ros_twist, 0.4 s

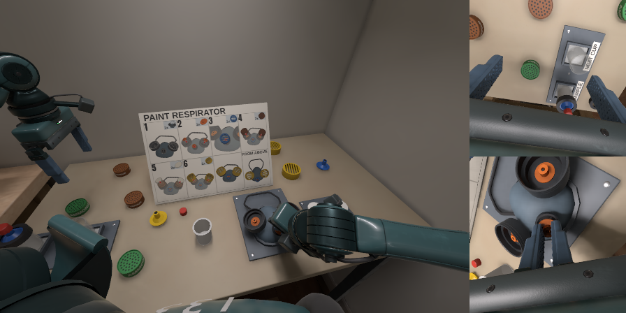R 381 18 916, 41 28 -87, -17 -91 -38, 11. L 270 535 1060, 1 0 -100, -84 -54 -1, 110. Base. Head 23 38. Camera 108 33 1349, 72 31 -62, 39 -92 0

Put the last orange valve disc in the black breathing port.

right_twist: {linear: {x: 0.009, y: 0.005, z: -0.020}, angular: {x: 0.01, y: -0.01, z: 0.01}}
right_gripper: {position: 0.019}
left_twist: {linear: {x: 0.000, y: 0.000, z: 0.000}, angular: {x: 0.00, y: 0.00, z: 0.00}}
left_gripper: {position: 0.110}
cmd_vel: {linear: {x: 0.000, y: 0.000}, angular: {z: 0.000}}
head: {pan: 0.00, tilt: 0.00}
